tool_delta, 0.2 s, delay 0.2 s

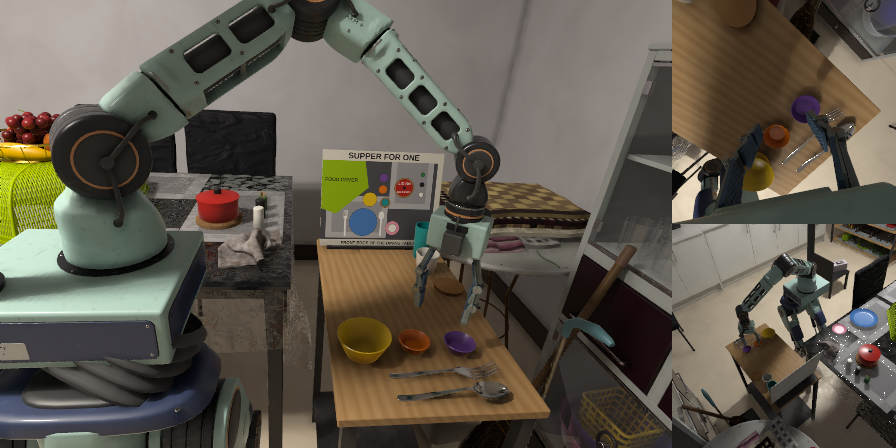R 228 420 601, -2 100 0, 86 1 -50, 77. Base. Camera 1248, 2 41 91, 100 -6 0

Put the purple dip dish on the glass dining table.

R501542506499501498500 B500500500
